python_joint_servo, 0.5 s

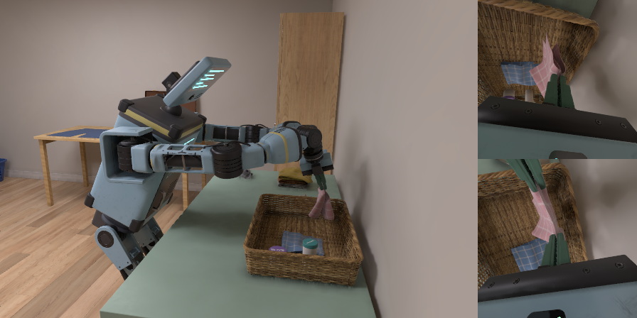R joints 116 10 -79 53 -98 76 -48, 700 -46 208, 31 25 -92, 95 -4 31, 2. L joints 109 15 -70 59 80 -74 -49, 696 56 190, 31 -38 -87, 95 6 31, 3. Torso joints 423. Base. Camera 623 -1292 622, -18 95 -25, 98 19 1
right.servo_j([2.026, 0.178, -1.372, 0.929, -1.704, 1.334, -0.831])
right.gripper.move(0.002)
left.servo_j([1.906, 0.267, -1.230, 1.037, 1.402, -1.286, -0.853])
left.gripper.move(0.003)
torso.move(0.423)
base.move(0.000, 0.000, 0.000)

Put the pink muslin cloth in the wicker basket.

right.servo_j([2.004, 0.064, -1.372, 0.665, -1.709, 1.258, -0.983])
right.gripper.move(0.000)
left.servo_j([1.892, 0.166, -1.221, 0.801, 1.389, -1.216, -0.997])
left.gripper.move(0.000)
